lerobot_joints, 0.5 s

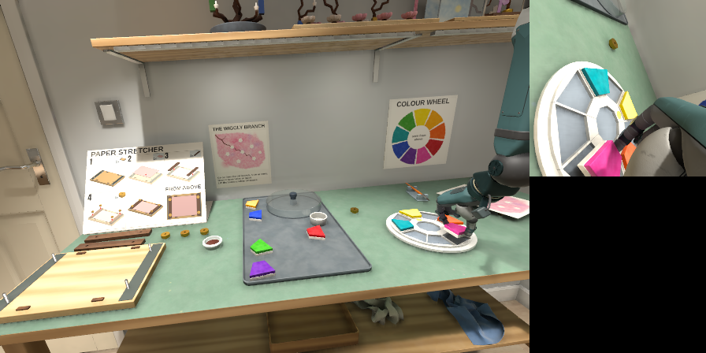R joints 41 52 129 -42 -31, 397 -299 53, -10 -33 -94, 96 -28 0, 26, tips 16 19 124, 15 74 126, 6 45 67. Torso joints 744. Base. Camera 212 423 406, 79 -53 -31, -57 -82 -6
{"j1.pos": 41.0, "j2.pos": 51.7, "j3.pos": 129.0, "j4.pos": -42.2, "j5.pos": -31.4, "grip.pos": 27, "thumb_x.pos": 16.1, "thumb_y.pos": 18.8, "thumb_z.pos": 124.5, "index_x.pos": 15.1, "index_y.pos": 74.3, "index_z.pos": 125.7, "middle_x.pos": 6.5, "middle_y.pos": 44.5, "middle_z.pos": 66.6, "t1.pos": 743.6, "forward.pos": 0.0, "left.pos": 0.0, "turn_left.pos": 0.0}

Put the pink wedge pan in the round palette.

{"j1.pos": 40.7, "j2.pos": 56.0, "j3.pos": 127.4, "j4.pos": -46.4, "j5.pos": -35.8, "grip.pos": 11, "thumb_x.pos": 15.9, "thumb_y.pos": 23.8, "thumb_z.pos": 123.7, "index_x.pos": 16.1, "index_y.pos": 68.5, "index_z.pos": 124.3, "middle_x.pos": 6.5, "middle_y.pos": 44.6, "middle_z.pos": 66.6, "t1.pos": 743.7, "forward.pos": -0.1, "left.pos": 0.0, "turn_left.pos": 0.0}
